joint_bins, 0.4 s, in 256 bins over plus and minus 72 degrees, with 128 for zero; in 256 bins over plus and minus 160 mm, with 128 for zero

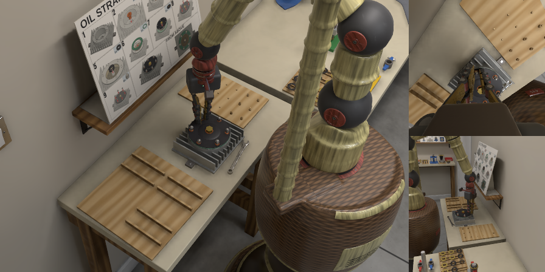R joints -29 2 44 111 0 23 44, 383 198 82, 0 0 -100, -25 -97 0, 13. Torso joints 262. Camera -601 755 1329, 56 -32 -77, -47 -88 3

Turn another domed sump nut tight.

128 128 128 128 128 128 128 0 128
